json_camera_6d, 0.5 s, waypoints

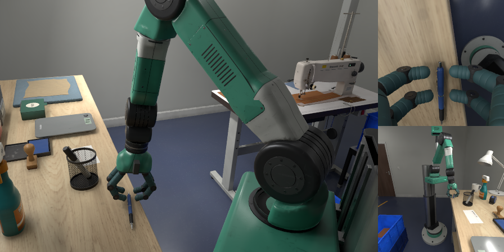R -166 199 851, -18 93 33, 95 7 30, 23, tips 18 -21 130, 18 18 131, -18 19 130, -18 -19 130. Camera 572, 5 -90 -44
{"arm": {"position": [-0.166, 0.199, 0.851], "rotation": [-0.253, -0.371, 0.894, 0.951, 0.074, 0.300], "gripper": 0.023, "thumb": [0.018, -0.021, 0.130], "index": [0.018, 0.018, 0.131], "middle": [-0.018, 0.019, 0.130], "ring": [-0.018, -0.019, 0.130]}}

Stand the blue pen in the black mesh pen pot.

{"arm": {"position": [-0.167, 0.211, 0.857], "rotation": [-0.241, -0.435, 0.868, 0.969, -0.061, 0.238], "gripper": 0.018, "thumb": [0.018, -0.024, 0.130], "index": [0.018, 0.009, 0.131], "middle": [-0.018, 0.010, 0.130], "ring": [-0.018, -0.009, 0.130]}}
